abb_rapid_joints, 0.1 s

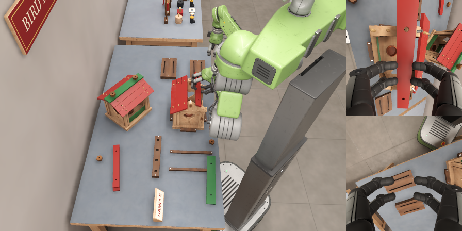R joints 11 -2 55 57 126 141 -1, 522 -280 198, 0 1 -100, -43 90 1, 37, tips 18 -26 131, 18 26 131, -18 26 131, -18 -26 130. L joints -53 -35 74 68 22 -140 -37, 372 17 215, 35 36 -86, 61 62 50, 25, tips 18 22 129, 18 -20 130, -18 -20 130, -18 21 130. Torso joints 839. Base. Camera -270 803 1254, 45 -43 -78, -68 -73 1
T_ROB_R: MoveAbsJ [10.7,-2.1,54.5,57.0,125.5,141.1,-0.5], vmax, fine, tool0;
T_ROB_R: g_MoveTo 36.5;
T_ROB_R: Set_thumb [18.4,-26.1,130.6];
T_ROB_R: Set_index [18.4,26.4,130.7];
T_ROB_R: Set_middle [-18.4,26.4,130.8];
T_ROB_R: Set_ring [-18.4,-26.1,130.2];
T_ROB_L: MoveAbsJ [-53.1,-35.3,74.1,67.8,22.3,-140.0,-37.1], vmax, fine, tool0;
T_ROB_L: g_MoveTo 25.4;
T_ROB_L: Set_thumb [18.4,21.6,129.4];
T_ROB_L: Set_index [18.4,-19.8,129.5];
T_ROB_L: Set_middle [-18.4,-20.2,129.8];
T_ROB_L: Set_ring [-18.4,20.7,130.2];
Set_torso [839.1];
Set_base [0.0,0.0,0.0];

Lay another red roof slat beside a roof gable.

T_ROB_R: MoveAbsJ [10.7,-2.2,54.6,57.1,125.6,141.1,-0.5], vmax, fine, tool0;
T_ROB_R: g_MoveTo 36.8;
T_ROB_R: Set_index [18.4,26.1,130.3];
T_ROB_R: Set_middle [-18.4,26.2,130.7];
T_ROB_R: Set_ring [-18.4,-26.2,130.1];
T_ROB_L: MoveAbsJ [-52.7,-35.0,72.8,68.0,21.4,-138.2,-38.1], vmax, fine, tool0;
T_ROB_L: g_MoveTo 10.5;
T_ROB_L: Set_thumb [18.4,17.7,127.4];
T_ROB_L: Set_index [18.4,-11.7,125.5];
T_ROB_L: Set_middle [-18.4,-12.2,126.5];
T_ROB_L: Set_ring [-18.4,10.8,126.0];
